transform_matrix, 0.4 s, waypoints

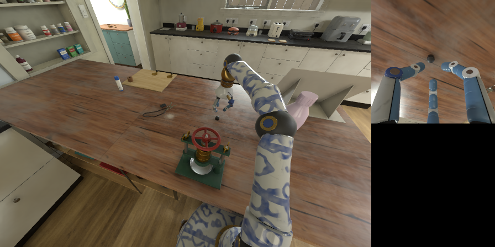R 619 191 98, 3 3 -100, 3 100 4, 40, tips 0 -28 146, 24 14 146, -24 14 146. Base. Head 20 46. Camera 17 179 557, 65 24 -72, 34 -94 0
matrix: -0.999 0.029 0.030 0.619 0.030 0.999 0.035 0.191 -0.029 0.036 -0.999 0.098; gripper: 0.040; thumb: 0.000 -0.028 0.146; index: 0.024 0.014 0.146; middle: -0.024 0.014 0.146
base: 0.000 0.000 0.000
head: 0.349 0.800

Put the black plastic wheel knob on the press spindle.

matrix: -1.000 0.003 0.000 0.629 0.003 1.000 0.015 0.189 0.000 0.015 -1.000 0.035; thumb: 0.000 -0.027 0.146
